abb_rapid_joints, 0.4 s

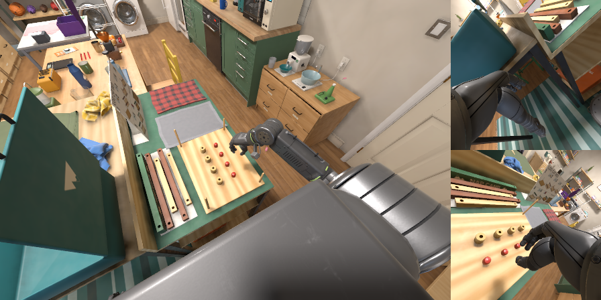R joints -7 39 -3 120 45 -68 -11, 422 -258 1028, 0 -1 -100, 86 51 -1, 20, tips 13 23 104, 20 56 105, 5 55 105, -8 33 55, -18 33 50. L joints -65 54 -13 117 -49 -29 97, 140 321 881, 0 0 -100, -100 0 0, 81, tips 13 10 103, 18 -89 104, 3 -90 105, -11 -90 102, -24 -88 86. Torso joints 930. Base. Camera 114 -34 1595, 50 -26 -83, -47 -88 0
T_ROB_R: MoveAbsJ [-7.0,38.9,-3.0,119.6,45.4,-68.2,-10.6], vmax, fine, tool0;
T_ROB_R: g_MoveTo 19.7;
T_ROB_R: Set_thumb [12.7,23.3,104.3];
T_ROB_R: Set_index [19.6,55.7,105.3];
T_ROB_R: Set_middle [5.1,55.4,105.1];
T_ROB_R: Set_ring [-8.4,33.5,55.1];
T_ROB_R: Set_little [-17.9,32.5,49.5];
T_ROB_L: MoveAbsJ [-64.5,54.0,-12.5,117.3,-49.2,-29.3,97.2], vmax, fine, tool0;
T_ROB_L: g_MoveTo 80.6;
T_ROB_L: Set_thumb [12.7,10.3,103.3];
T_ROB_L: Set_index [17.7,-89.0,104.3];
T_ROB_L: Set_middle [3.3,-89.5,105.3];
T_ROB_L: Set_ring [-10.6,-90.1,102.1];
T_ROB_L: Set_little [-23.7,-87.9,85.8];
Set_torso [930.2];
Set_base [0.0,0.0,0.0];

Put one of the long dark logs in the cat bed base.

T_ROB_R: MoveAbsJ [13.3,38.0,-23.6,111.7,51.5,-69.3,-15.8], vmax, fine, tool0;
T_ROB_R: g_MoveTo 22.3;
T_ROB_R: Set_thumb [12.7,21.6,104.3];
T_ROB_R: Set_index [19.6,55.9,105.2];
T_ROB_R: Set_middle [5.1,55.5,104.9];
T_ROB_R: Set_ring [-8.4,33.5,56.0];
T_ROB_R: Set_little [-17.6,32.5,49.9];
T_ROB_L: MoveAbsJ [-64.5,54.0,-12.6,117.2,-49.3,-29.2,97.2], vmax, fine, tool0;
